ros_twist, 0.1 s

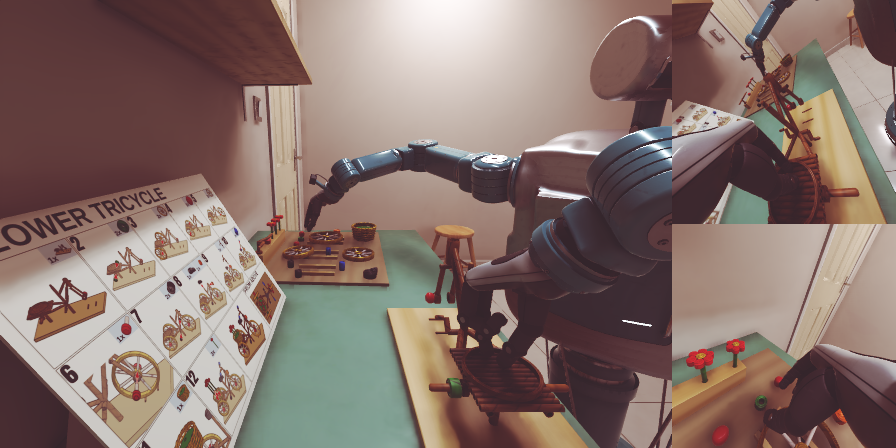R 277 -741 859, 37 -20 -91, -50 -87 -1, 20, tips 15 22 124, 15 72 126, 6 44 74. L 579 -75 892, 0 -1 -100, 29 96 -1, 0, tips 15 -36 124, 16 -57 126, 6 -44 74. Base. Camera 923 10 1121, -69 -67 -25, -69 72 -1

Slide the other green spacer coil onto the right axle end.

right_twist: {linear: {x: -0.008, y: -0.008, z: -0.010}, angular: {x: 0.00, y: 0.00, z: 0.00}}
right_gripper: {position: 0.021}
right_thumb: {thumb_x: 0.000, thumb_y: 0.000, thumb_z: 0.000}
right_index: {index_x: 0.000, index_y: 0.000, index_z: 0.000}
right_middle: {middle_x: 0.000, middle_y: 0.000, middle_z: 0.000}
left_twist: {linear: {x: 0.000, y: 0.000, z: 0.000}, angular: {x: 0.00, y: 0.00, z: 0.00}}
left_gripper: {position: 0.001}
left_thumb: {thumb_x: 0.000, thumb_y: 0.000, thumb_z: 0.000}
left_index: {index_x: 0.000, index_y: 0.000, index_z: 0.000}
left_middle: {middle_x: 0.000, middle_y: 0.000, middle_z: 0.000}
cmd_vel: {linear: {x: 0.000, y: 0.000}, angular: {z: 0.00}}
